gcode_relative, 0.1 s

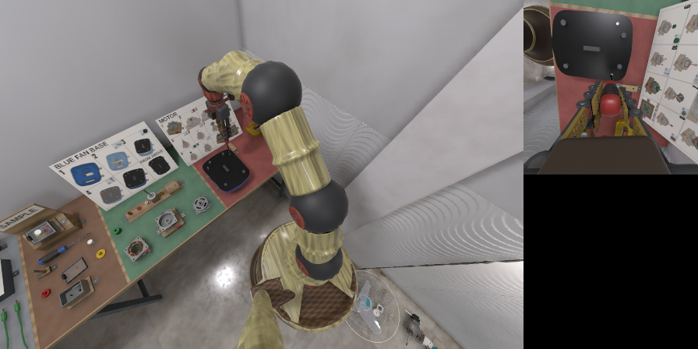R 674 152 1054, 0 0 -100, 86 52 0, 28. Camera 42 172 1704, 47 -16 -87, -32 -95 0

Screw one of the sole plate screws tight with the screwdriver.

G91 G1 X0.5 Y-0.7 Z-5.0 A-0.1 B0.1 C2.8 S0.0
